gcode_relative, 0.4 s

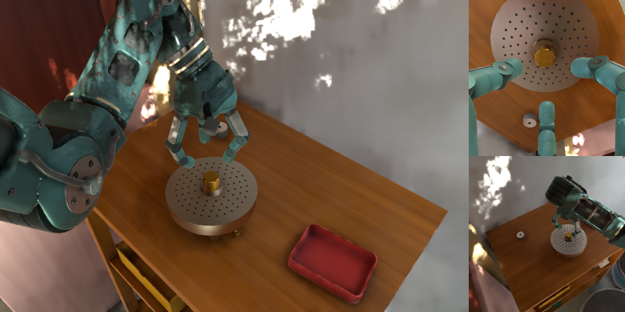R 473 108 177, 0 0 -100, -33 94 0, 56, tips 0 -36 152, 31 18 152, -31 18 152. Camera 152 -213 583, 57 46 -68, 64 -77 0

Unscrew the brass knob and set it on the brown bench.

G91 G1 X0.4 Y-2.4 Z-10.6 A0.0 B0.0 C-5.2 S46.3
M100 (thumb) 0.0 4.7 -0.2
M100 (index) -4.2 -2.3 -0.1
M100 (middle) 4.2 -2.3 -0.1
